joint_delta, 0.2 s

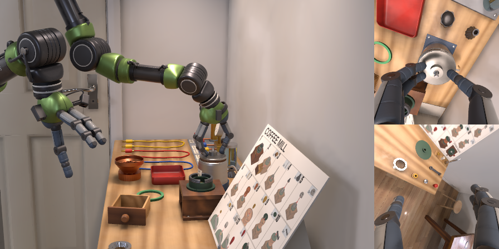R joints 24 -9 122 7 -113 9, 448 -369 254, 59 -25 -77, 64 -45 63, 126, tips 0 -75 146, 12 74 147, -12 74 147. L joints -8 19 67 -29 -57 -131, 636 190 125, 0 0 -100, 85 53 0, 40, tips 0 29 145, 12 -28 146, -12 -28 147. Torso joints 808. Base. Camera 863 -1294 551, -20 95 -22, 98 21 1

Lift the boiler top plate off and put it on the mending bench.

L500500499499501501491t500495500i500503500m500506500 B500500500
